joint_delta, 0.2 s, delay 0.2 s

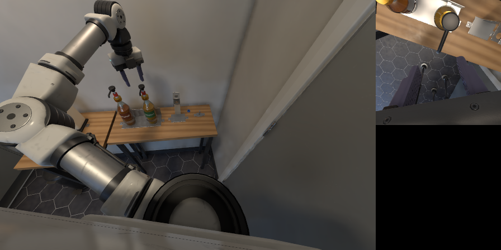R joints -75 106 77 82 77 104 125, 712 301 359, 2 2 -100, 71 -71 0, 54. Torso joints 674. Base. Camera 244 9 678, 61 7 -79, 12 -99 0

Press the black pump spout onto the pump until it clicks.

R490503494511492507496500
